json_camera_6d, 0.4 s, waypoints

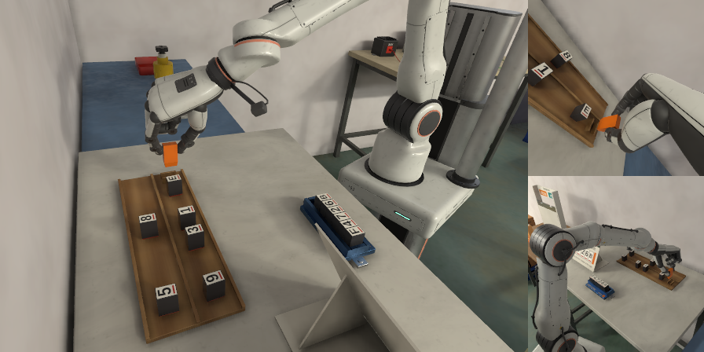R -207 -63 762, -31 59 74, -90 8 -44, 9, tips 21 45 176, 22 89 177, 9 62 97, -14 57 87, -30 57 78. Base. Camera 1316, 7 -84 -54
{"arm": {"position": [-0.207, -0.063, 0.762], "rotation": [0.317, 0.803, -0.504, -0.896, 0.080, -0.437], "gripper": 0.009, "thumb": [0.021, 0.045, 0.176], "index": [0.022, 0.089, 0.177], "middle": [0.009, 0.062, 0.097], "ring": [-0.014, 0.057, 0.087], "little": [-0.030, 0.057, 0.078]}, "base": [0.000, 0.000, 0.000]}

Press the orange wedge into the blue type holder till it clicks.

{"arm": {"position": [-0.116, -0.076, 0.736], "rotation": [0.275, 0.806, -0.525, -0.874, -0.018, -0.485], "gripper": 0.000, "thumb": [0.025, 0.084, 0.160], "index": [0.029, 0.052, 0.162], "middle": [0.009, 0.062, 0.091], "ring": [-0.015, 0.059, 0.080], "little": [-0.030, 0.059, 0.073]}, "base": [0.000, 0.000, 0.000]}
